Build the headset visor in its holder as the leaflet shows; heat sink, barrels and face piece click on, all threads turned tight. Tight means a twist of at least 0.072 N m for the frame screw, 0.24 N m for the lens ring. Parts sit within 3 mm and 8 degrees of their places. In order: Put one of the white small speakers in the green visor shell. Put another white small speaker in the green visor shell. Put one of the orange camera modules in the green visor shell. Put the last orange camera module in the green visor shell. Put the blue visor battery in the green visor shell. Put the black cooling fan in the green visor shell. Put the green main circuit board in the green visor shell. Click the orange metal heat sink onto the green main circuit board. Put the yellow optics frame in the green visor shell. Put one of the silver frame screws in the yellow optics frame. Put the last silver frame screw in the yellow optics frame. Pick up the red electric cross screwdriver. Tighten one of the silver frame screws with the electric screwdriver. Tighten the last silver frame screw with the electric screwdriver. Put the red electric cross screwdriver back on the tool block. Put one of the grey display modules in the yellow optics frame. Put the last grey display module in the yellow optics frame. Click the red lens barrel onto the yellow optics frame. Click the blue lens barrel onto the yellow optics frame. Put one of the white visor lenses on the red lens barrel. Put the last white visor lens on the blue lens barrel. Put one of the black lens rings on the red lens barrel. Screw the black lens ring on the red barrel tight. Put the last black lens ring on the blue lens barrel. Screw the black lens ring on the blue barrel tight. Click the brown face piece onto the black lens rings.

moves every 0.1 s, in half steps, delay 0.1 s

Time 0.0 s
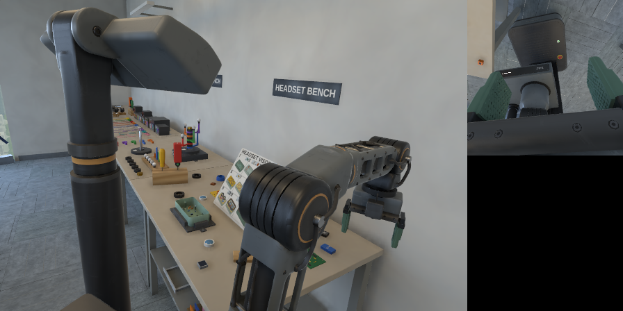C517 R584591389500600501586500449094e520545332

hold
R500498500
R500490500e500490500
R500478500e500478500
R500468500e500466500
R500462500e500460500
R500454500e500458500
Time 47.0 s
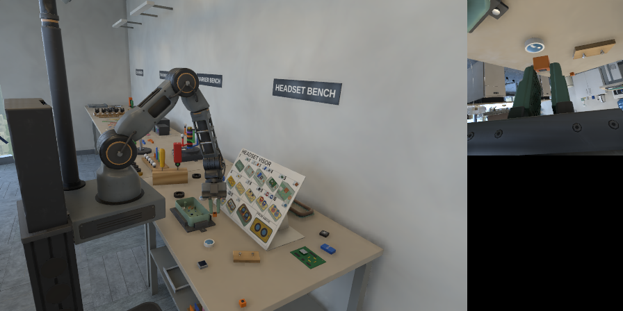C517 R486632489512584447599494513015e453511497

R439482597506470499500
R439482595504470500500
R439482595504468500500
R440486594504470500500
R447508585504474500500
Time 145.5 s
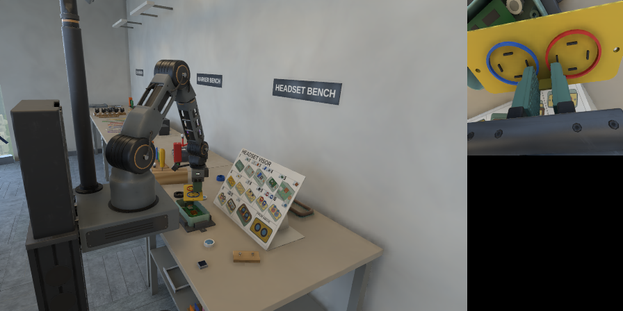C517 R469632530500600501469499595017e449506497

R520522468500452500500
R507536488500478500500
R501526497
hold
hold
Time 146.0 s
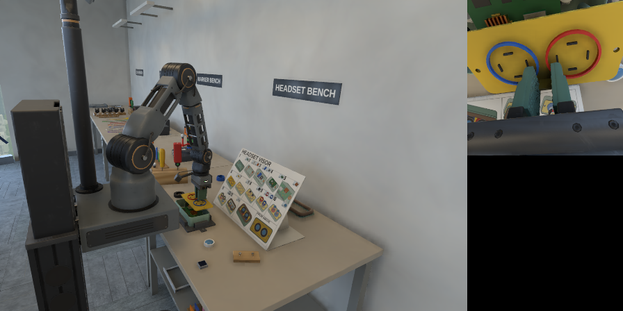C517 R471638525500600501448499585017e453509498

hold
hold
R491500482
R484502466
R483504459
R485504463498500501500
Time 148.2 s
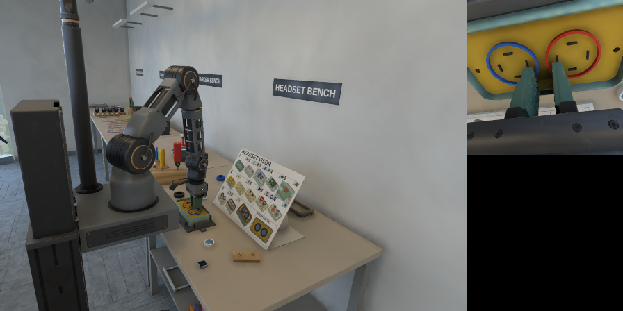C517 R467644517500600500448500586020e456511500

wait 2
R502472499
R504444494500506500503
R517426474500524500500
R533424453500544500500
R551450430500564500500
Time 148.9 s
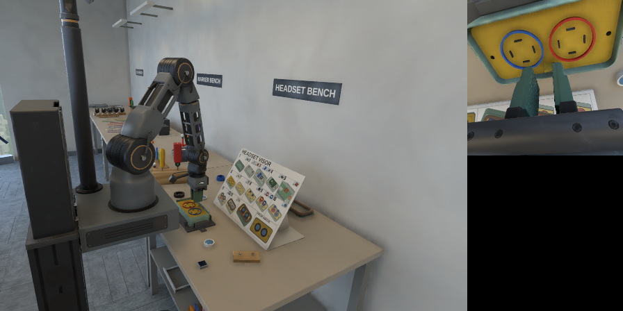C517 R469633514500600500455500589020e451503491

R560484412500580500500
R567502407498588501500
R569508406498588501500
R567510407497586499500
R566510405497586499500
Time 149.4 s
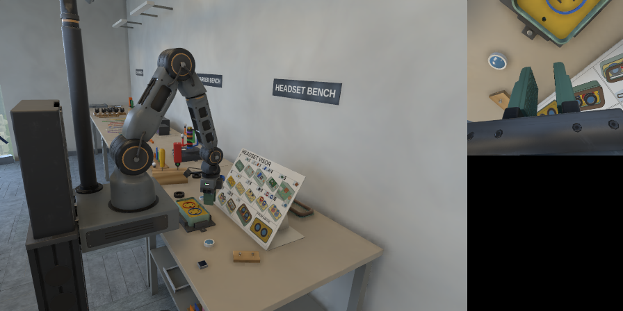C517 R487627489499600501533499594023e459500472

R568510404499588498500
R569510406500588500500
R569510406498586501500
R567512407498586501500
R558520417497576499500
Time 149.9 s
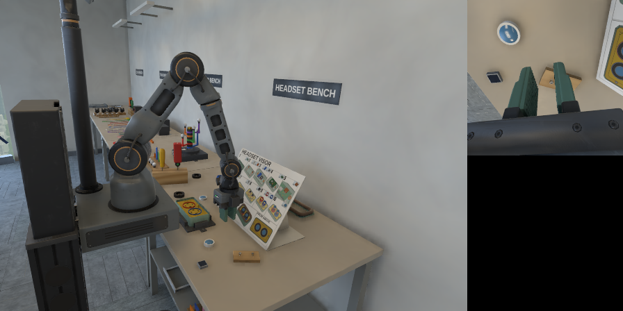C517 R506630464499600501592500540023e470504458

R548530433497562499500
R529540462500538500500
R509544487
R501528497
R500510500
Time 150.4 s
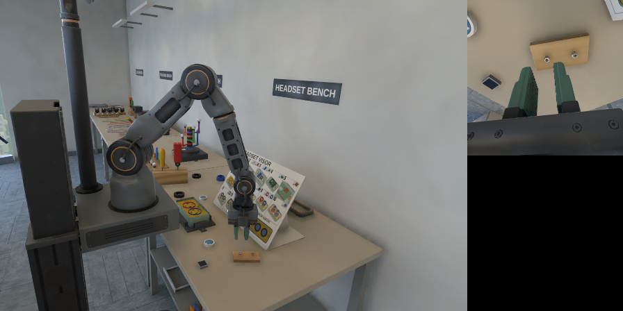C517 R514639452499600501600501503023e479512453

hold
hold
hold
R500518500
R502536499499500498500
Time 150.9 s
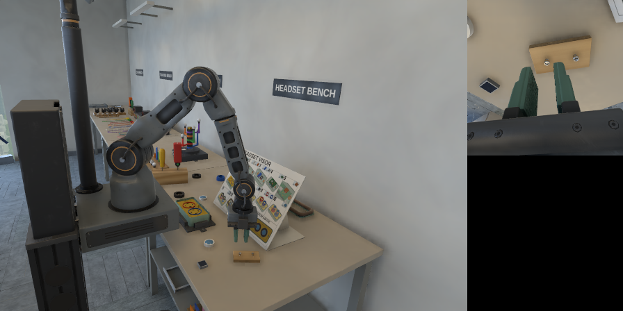C517 R514641452500600501600500503023e480513453

R503542501
R500540500
R498536501
R500530500
R500516500
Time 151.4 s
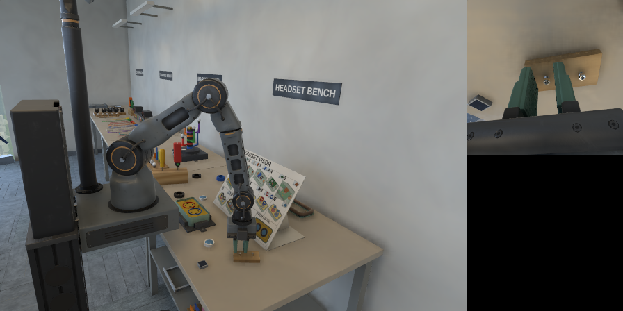C517 R514650452500600501600500503023e485519453

hold
hold
R500500500498500501477
hold
hold
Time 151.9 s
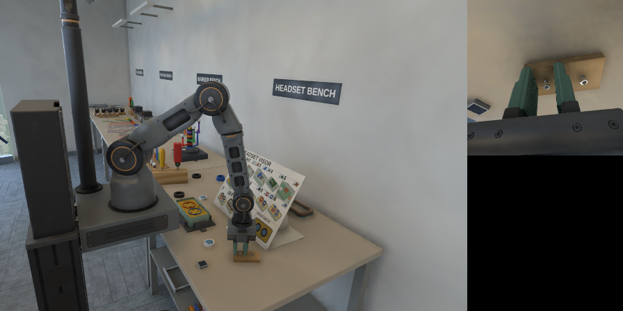C517 R514652452500600500600500503023e487521453

hold
hold
hold
hold
hold
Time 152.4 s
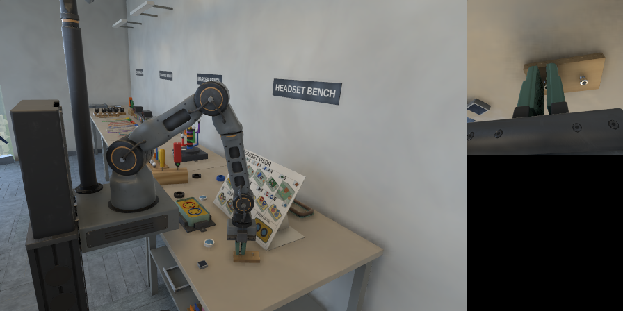C517 R514652452500600500600500503008e487521453

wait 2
R499474503500502500500
R494446507500508500500
R476432529500530500500
R458432553500552500500
R445444570500568500500
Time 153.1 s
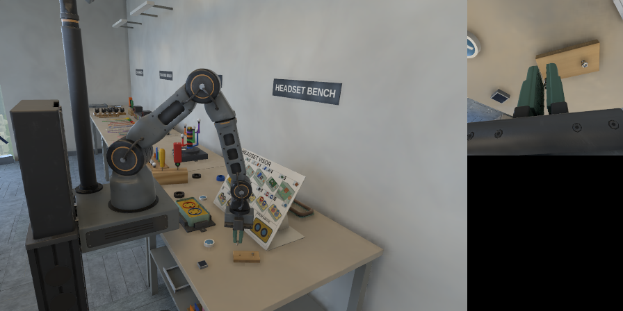C517 R511640456501600500599499486008e480513455

R436456581501580502500
R435464583501584502500
R435466583502584499500
R434472584502584499500
R435478583501584502500
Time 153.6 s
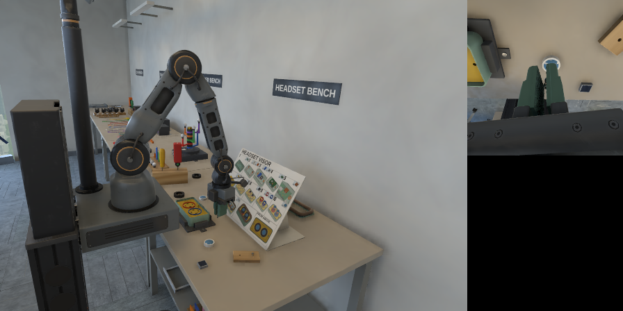C517 R492628481501600500557499418008e460499469

R436484585501584502500
R435492583503584501500
R435498583503584501500
R435504583503584501500
R436510585502584499500
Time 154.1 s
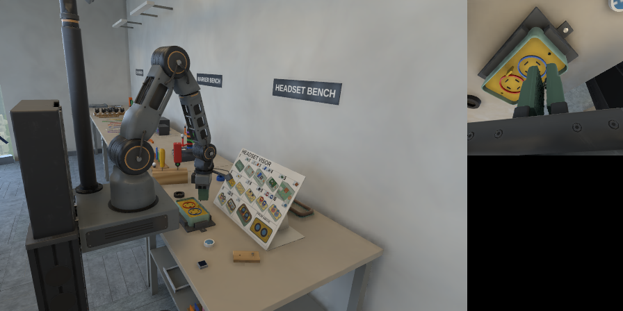C517 R474626504500600500480500402008e449498480

R436516585500584500500
R436518585501584502500
R439522582503580501500
R451536565502562499500
R468552544502542499500
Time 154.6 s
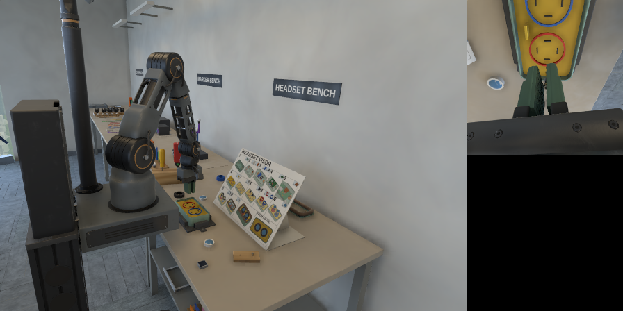C517 R457632525501600500420500440008e443503496

R484554523503522501500
R494544507
R498524501500502500500
hold
hold
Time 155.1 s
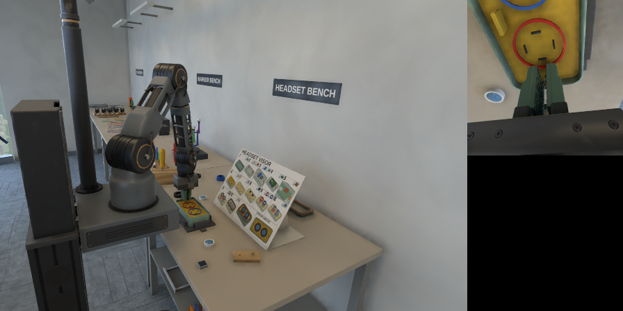C517 R455641528501600500414501449008e445510504

hold
R503502501
R503504501
R503506501
R500508500
R500508500
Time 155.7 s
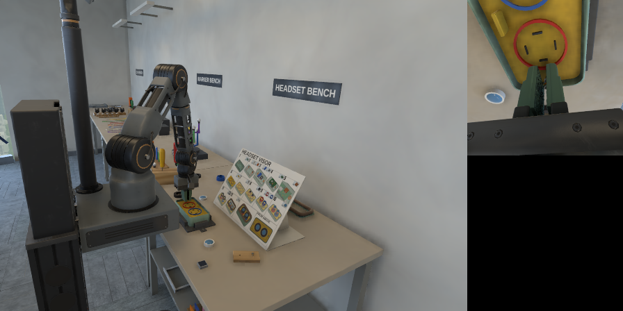C517 R455642528501600500414501449008e445510505

R500508500
R500510500
R500512500500500500500
hold
hold
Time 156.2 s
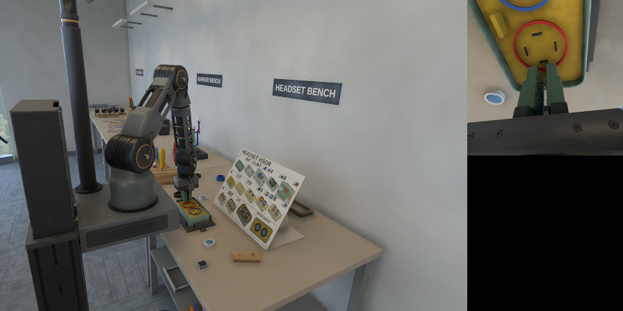C517 R455642528501600501414501449008e445511505

R500504500
R500498500
R500496500
hold
R502502499
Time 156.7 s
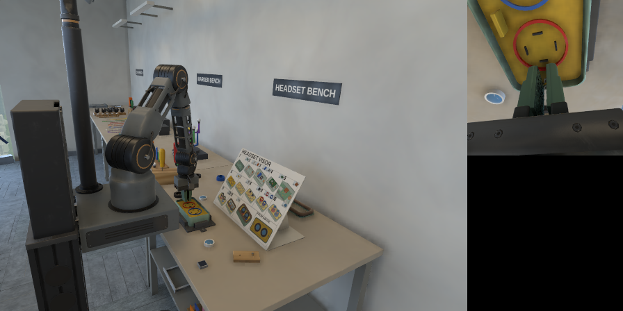C517 R455642528501600500414501449008e445510505

R502506499
R500504500
hold
hold
R500500500
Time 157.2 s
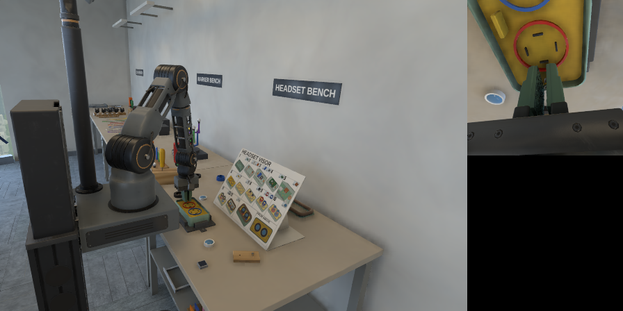C517 R455642528501600501414501449008e445511505

R500496500
hold
R501498497
R501502497
R500506500
hold
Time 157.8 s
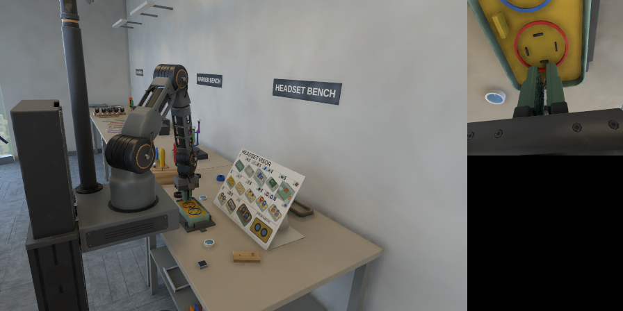C517 R456642528501600500414501449008e445511505

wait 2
R500500500
R500496500
hold
R498498501
R498504501
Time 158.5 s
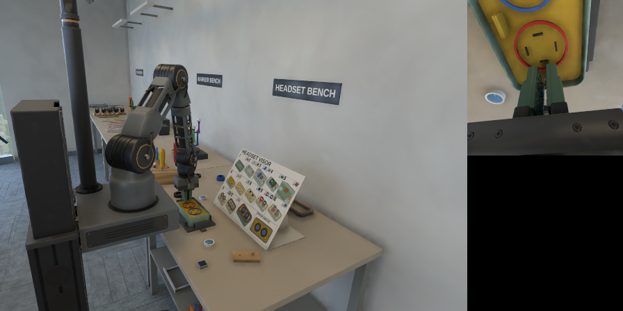C517 R455642528501600500414501449008e445510505

R500506500
R500504500
hold
hold
R500502500
R500504500
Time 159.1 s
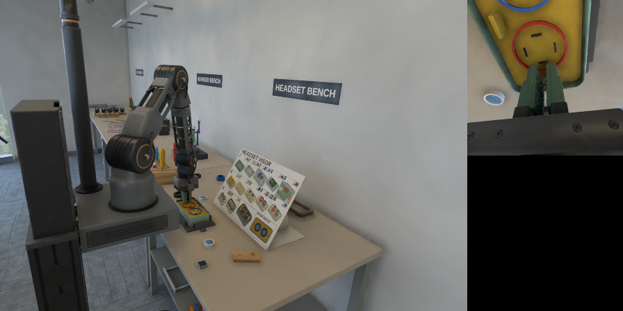C517 R455643528501600500414501449008e445511506

hold
hold
hold
R500504500
R500506500
hold
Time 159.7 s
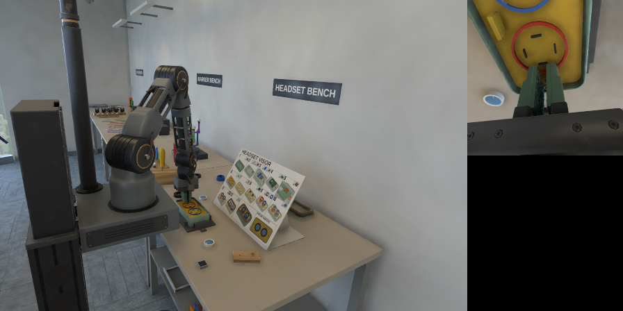C517 R455644528501600500414501449008e446512506

hold
hold
R500500500500500500510
R500500500500500500506
hold
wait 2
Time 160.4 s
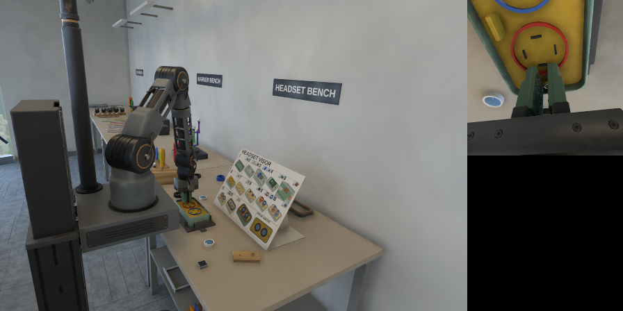C517 R455644528501600500414501449014e446512506

hold
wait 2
R501474497
R504446494500496500509
R517426481500482500500
R535422461498466501500
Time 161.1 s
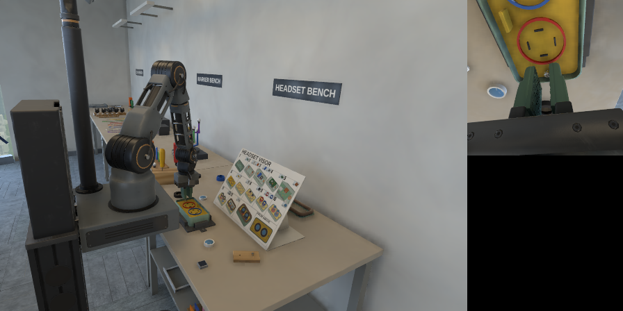C517 R457634526501600501417501444014e443504498

R558446440498448501500
R573478424500432500500
R576498418500426500500
R577506415498424501500
R577508415498422501500
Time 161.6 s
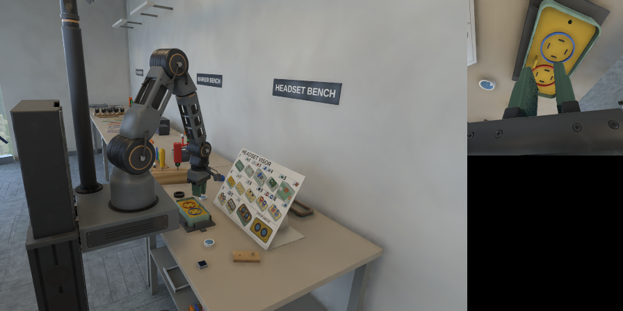C517 R475627506500600501465501406023e451499482

R579508414499422498500
R579508414499424498500
R579508414499424498500
R580508416497424499500
R580508416497424499500
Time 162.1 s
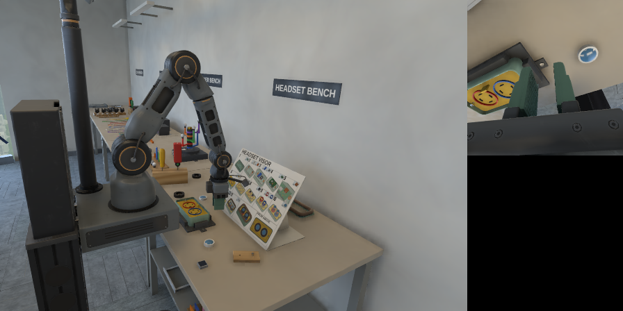C517 R497629483500600501536501407023e463501470

R581508413499424498500
R579508414500424500500
R579508414498422501500
R578510417499424498500
R569520426499436498500
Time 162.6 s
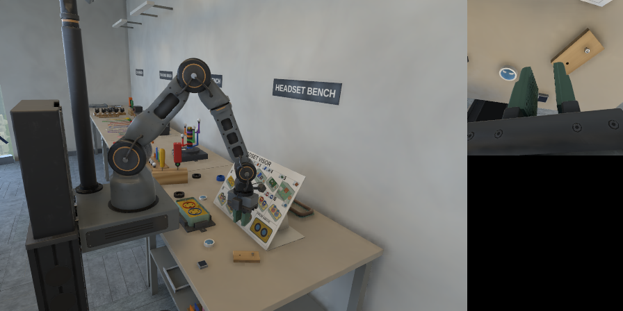C517 R519630460500600501589501454023e474508458

R554530441499450498500
R531538468499470498500
R510540489
R502526499
R500510500498500501500
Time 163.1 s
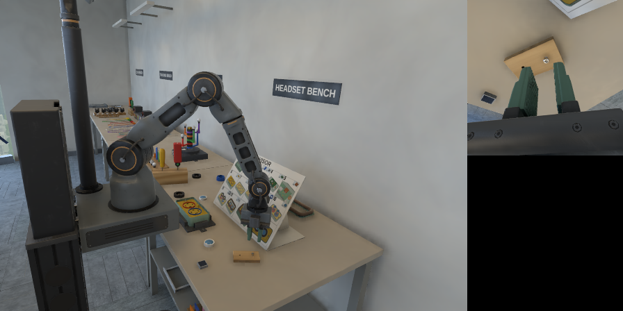C517 R526639452500600501597500476023e482516453

hold
hold
R500520500
R500538500
R501542502
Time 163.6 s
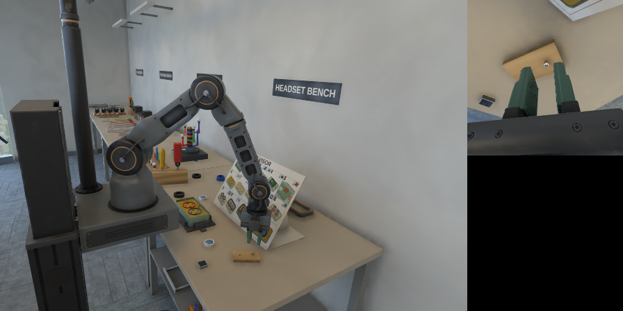C517 R526643452500600500597500477023e485519453

R500540500
R500536500
R500528500
R500516500
hold
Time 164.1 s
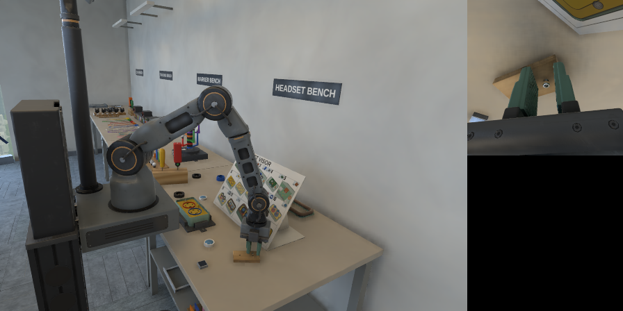C517 R526652452500600500597500477023e489525453

hold
hold
R500500500502500499477
hold
hold
hold
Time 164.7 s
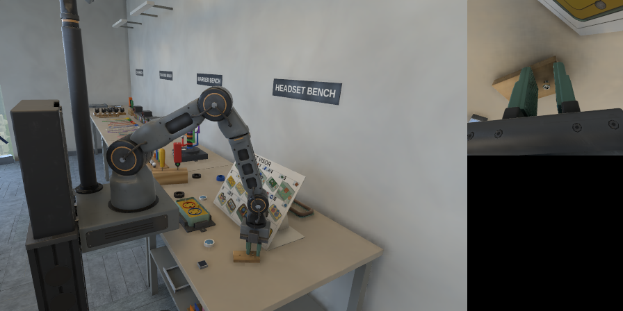C517 R526652452500600501597500477023e489525453

hold
hold
hold
hold
hold
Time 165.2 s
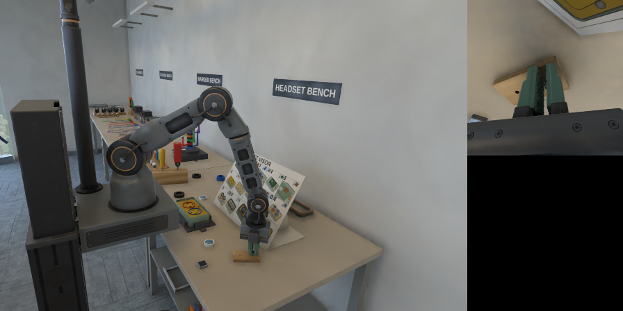C517 R526652452500600501597500477008e489525453

hold
R500482500
R500466500
R498464501
R500472500
R500484500
